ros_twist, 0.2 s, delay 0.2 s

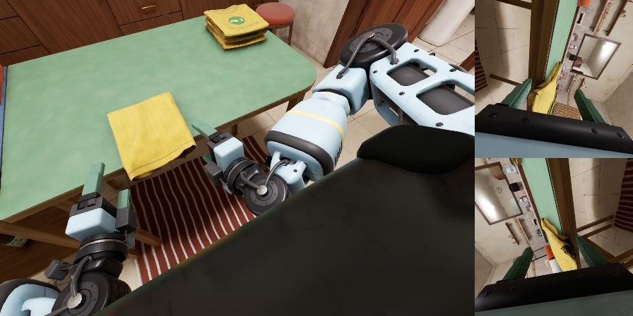R 464 -101 39, 95 16 -26, -27 2 -96, 86. L 470 102 32, 96 -20 -17, 17 0 98, 84. Base. Head -30 58. Camera 198 -35 396, 46 -27 -85, -50 -87 0

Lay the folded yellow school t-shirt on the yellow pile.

right_twist: {linear: {x: -0.019, y: 0.023, z: -0.030}, angular: {x: -0.03, y: -0.36, z: 0.06}}
right_gripper: {position: 0.086}
left_twist: {linear: {x: -0.023, y: -0.036, z: -0.033}, angular: {x: -0.01, y: -0.24, z: 0.00}}
left_gripper: {position: 0.084}
cmd_vel: {linear: {x: 0.000, y: 0.000}, angular: {z: 0.00}}
head: {pan: 0.00, tilt: 0.00}
